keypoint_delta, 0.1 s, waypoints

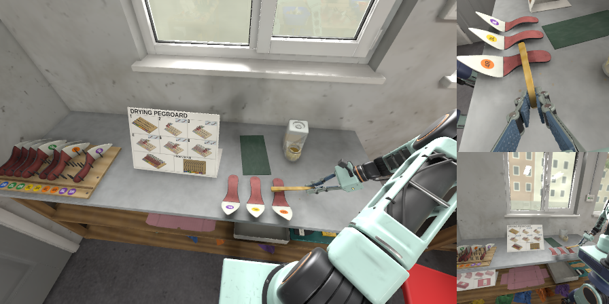R 360 716 416, -69 71 9, 4 -8 100, 13. Base. Head 6 49. Camera 762, 0 75 66, 100 0 0

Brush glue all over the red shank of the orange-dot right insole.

R543501497496498505496498496 B500500500 E499500
